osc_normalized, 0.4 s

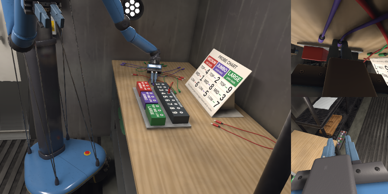R 523 -353 477, 89 -28 -37, -30 -95 0, 27. L 388 461 19, 40 -58 -71, 83 56 0, 10. Base. Camera 1058 -730 581, -46 77 -44, 83 56 10

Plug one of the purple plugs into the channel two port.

[0.000, 0.000, 0.000, 0.000, 0.000, 0.000, 0.42, 0.000, 0.002, 0.044, 0.000, 0.000, 0.000, 1.00, 0.000, 0.000, 0.000]
